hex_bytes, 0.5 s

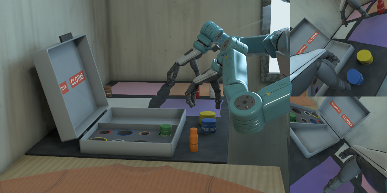R 147 416 1773, 0 100 0, -100 0 -3, 96, tips 15 -12 123, 21 106 124, 4 106 125. L 191 436 1524, 0 100 1, 88 0 -48, 75, tips 15 -1 125, 21 -92 126, 4 -92 125. Base. Camera 540, -1 25 97, 100 3 0

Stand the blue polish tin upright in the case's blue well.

80080080080080080000080080080080080080080080080087384AADB80B7F87C635F800800800800800800800800800800800800
